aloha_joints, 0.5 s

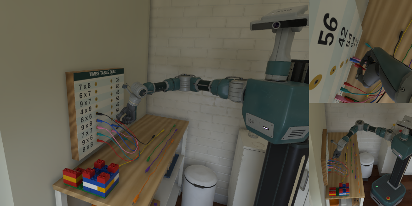R joints 85 68 -90 89 -108 70 -14, 624 -396 140, 73 28 -63, -38 -59 -71, 0, tips 18 36 106, 19 57 108, 6 44 65, -10 42 58, -22 41 53. Torso joints 591. Base. Camera 667 543 511, -24 -93 -26, -97 24 5
[1.489, 1.180, -1.571, 1.557, -1.882, 1.216, -0.240, 0.00, 0.018, 0.036, 0.106, 0.019, 0.057, 0.108, 0.006, 0.044, 0.065, -0.010, 0.042, 0.058, -0.022, 0.041, 0.053, 0.591, 0.000, 0.000, 0.000]

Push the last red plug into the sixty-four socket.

[1.487, 1.159, -1.567, 1.507, -1.877, 1.204, -0.277, 0.00, 0.018, 0.038, 0.104, 0.019, 0.054, 0.106, 0.006, 0.044, 0.066, -0.010, 0.042, 0.058, -0.022, 0.041, 0.053, 0.591, 0.000, 0.000, 0.000]
